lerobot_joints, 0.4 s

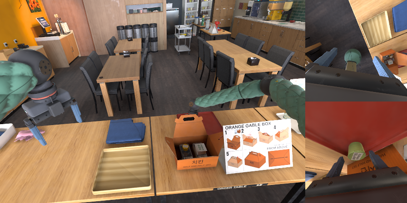R joints 66 73 -99 76 124 -65 -114, 659 -661 55, -9 49 -86, -98 -19 0, 76. L joints 107 33 -91 94 105 -97 62, 800 78 596, 0 0 -100, 0 -100 0, 110. Torso joints 829. Base. Camera 327 205 930, 51 -66 -55, -81 -58 -6
{"right_j1.pos": 65.6, "right_j2.pos": 72.6, "right_j3.pos": -98.6, "right_j4.pos": 75.6, "right_j5.pos": 123.9, "right_j6.pos": -65.3, "right_j7.pos": -114.1, "right_grip.pos": 69, "left_j1.pos": 107.0, "left_j2.pos": 32.7, "left_j3.pos": -90.7, "left_j4.pos": 94.2, "left_j5.pos": 104.6, "left_j6.pos": -97.2, "left_j7.pos": 62.4, "left_grip.pos": 100, "t1.pos": 829.2, "forward.pos": 0.0, "left.pos": 0.0, "turn_left.pos": 0.0}

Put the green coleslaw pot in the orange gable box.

{"right_j1.pos": 64.8, "right_j2.pos": 71.6, "right_j3.pos": -99.9, "right_j4.pos": 75.5, "right_j5.pos": 124.5, "right_j6.pos": -62.9, "right_j7.pos": -114.4, "right_grip.pos": 69, "left_j1.pos": 106.9, "left_j2.pos": 32.8, "left_j3.pos": -90.7, "left_j4.pos": 94.4, "left_j5.pos": 104.5, "left_j6.pos": -97.0, "left_j7.pos": 62.5, "left_grip.pos": 100, "t1.pos": 831.7, "forward.pos": 0.1, "left.pos": 0.1, "turn_left.pos": 0.0}
